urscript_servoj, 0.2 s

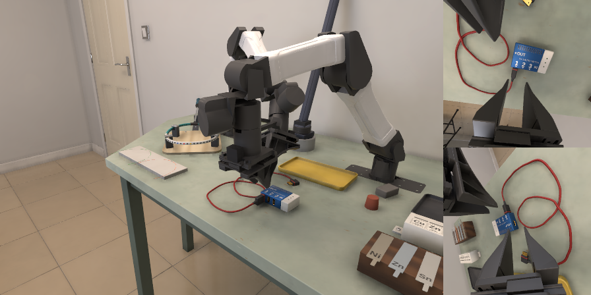R joints 65 19 110 15 109 -103, 344 89 71, 53 36 -77, -16 -84 -51, 27. L joints 21 42 60 81 90 21, 422 147 67, -6 2 -100, -1 100 2, 32. Camera 894 504 367, -65 -67 -35, -71 70 -1
servoj([1.1426, 0.3394, 1.9196, 0.2599, 1.9091, -1.7899]) # right
rq_move(162) # right
servoj([0.3586, 0.7328, 1.0479, 1.4217, 1.5701, 0.3679]) # left
rq_move(146) # left

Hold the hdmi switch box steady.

servoj([1.1426, 0.3418, 1.9313, 0.2398, 1.8913, -1.8431]) # right
servoj([0.3618, 0.7531, 1.0198, 1.4351, 1.5701, 0.3696]) # left
